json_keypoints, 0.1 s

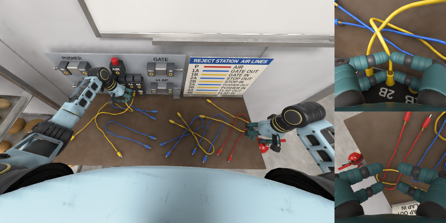R 285 -386 132, 0 0 -100, 29 96 0, 20, tips 19 -18 109, 19 18 109, -19 18 109, -19 -18 109. L 520 246 53, 4 -31 -95, 0 95 -31, 0, tips 19 7 107, 19 -9 108, -19 -11 108, -19 12 107. Base. Head 1 62. Camera 111 1 675, 47 1 -88, 2 -100 0
{"right": {"points": [284.5, -386.5, 251.9, 279.1, -405.2, 131.8, 290.6, -367.3, 131.9], "thumb": [18.6, -17.9, 109.1], "index": [18.6, 17.9, 108.9], "middle": [-18.6, 17.9, 108.9], "ring": [-18.6, -17.8, 109.0]}, "left": {"points": [515.4, 282.8, 167.5, 520.2, 255.3, 50.4, 520.2, 236.3, 56.6], "thumb": [18.5, 6.6, 107.3], "index": [18.6, -8.8, 107.7], "middle": [-18.6, -11.2, 107.5], "ring": [-18.6, 11.7, 107.0]}, "base": [0.0, 0.0, 0.000], "head": [0.022, 1.079]}

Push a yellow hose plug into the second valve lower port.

{"right": {"points": [287.7, -386.3, 251.0, 282.0, -405.4, 131.0, 293.7, -366.8, 131.1], "thumb": [18.6, -18.4, 108.6], "index": [18.6, 18.2, 109.1], "middle": [-18.6, 18.2, 109.1], "ring": [-18.6, -18.3, 109.1]}, "left": {"points": [515.1, 282.7, 167.1, 518.8, 255.0, 50.0, 518.8, 236.0, 56.2], "thumb": [18.6, -4.6, 97.9], "index": [18.6, 8.7, 91.8], "middle": [-18.6, 5.6, 93.5], "ring": [-18.6, -4.7, 93.1]}}
